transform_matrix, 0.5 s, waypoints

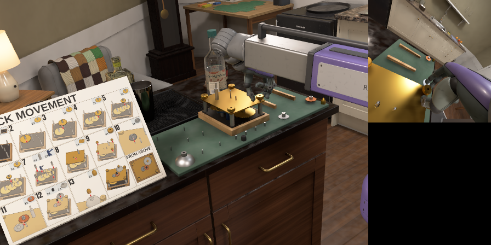R 647 212 103, 0 -1 -100, 12 -99 0, 31, tips 15 25 122, 24 71 123, 6 70 123, -8 30 69, -18 30 61. Base. Camera -411 626 599, 88 -13 -45, -21 -97 -12
matrix: 0.993 0.120 -0.002 0.647 0.120 -0.993 -0.005 0.212 -0.003 0.005 -1.000 0.103; gripper: 0.031; thumb: 0.015 0.025 0.122; index: 0.024 0.071 0.123; middle: 0.006 0.070 0.123; ring: -0.008 0.030 0.069; little: -0.018 0.030 0.061
base: 0.000 0.000 0.000

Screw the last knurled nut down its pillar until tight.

matrix: 0.868 0.497 -0.001 0.648 0.497 -0.868 -0.002 0.213 -0.002 0.001 -1.000 0.103; thumb: 0.015 0.025 0.123; ring: -0.008 0.031 0.076; little: -0.018 0.031 0.068
base: 0.000 -0.001 0.000
